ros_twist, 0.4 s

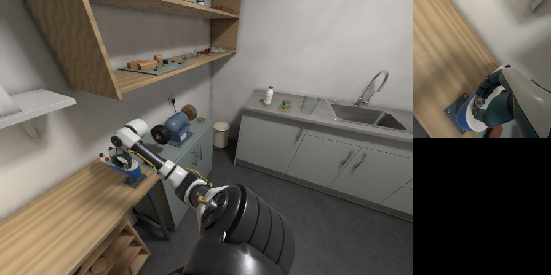R 557 -372 1025, 0 -2 -100, 95 31 0, 22, tips 15 29 124, 23 65 125, 6 66 125, -10 40 66, -21 38 58. Base. Camera 28 -86 1535, 31 -74 -60, -92 -39 0

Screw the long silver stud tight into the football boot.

twist: {linear: {x: 0.002, y: -0.002, z: 0.001}, angular: {x: 0.01, y: 0.00, z: 1.80}}
gripper: {position: 0.022}
thumb: {thumb_x: 0.000, thumb_y: 0.000, thumb_z: 0.000}
index: {index_x: 0.000, index_y: 0.000, index_z: 0.000}
middle: {middle_x: 0.000, middle_y: 0.000, middle_z: 0.000}
ring: {ring_x: 0.000, ring_y: 0.000, ring_z: 0.000}
little: {little_x: -0.001, little_y: 0.003, little_z: 0.003}
cmd_vel: {linear: {x: 0.000, y: 0.000}, angular: {z: 0.000}}
